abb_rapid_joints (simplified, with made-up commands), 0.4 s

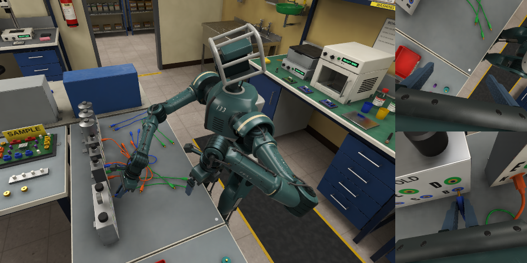R joints 74 -3 -90 59 44 -70 71, 616 60 52, 56 -1 -83, -1 -100 1, 14. L joints 81 83 -50 122 114 -103 -24, 332 316 292, 9 -24 -97, -93 -36 1, 110. Torso joints 456. Base. Camera 573 781 940, -34 -71 -62, -91 41 3
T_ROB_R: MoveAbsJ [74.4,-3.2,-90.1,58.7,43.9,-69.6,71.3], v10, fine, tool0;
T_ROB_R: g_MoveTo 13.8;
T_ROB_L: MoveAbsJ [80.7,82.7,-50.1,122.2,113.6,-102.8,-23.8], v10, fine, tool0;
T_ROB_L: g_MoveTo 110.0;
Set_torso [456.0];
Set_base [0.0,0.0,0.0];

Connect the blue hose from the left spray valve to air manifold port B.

T_ROB_R: MoveAbsJ [74.1,-5.9,-90.1,51.3,42.9,-65.5,68.1], v80, fine, tool0;
T_ROB_R: g_MoveTo 0.0;
T_ROB_L: MoveAbsJ [80.6,82.4,-50.2,121.8,113.3,-102.8,-23.9], v10, fine, tool0;
Set_base [-0.3,0.0,0.0];
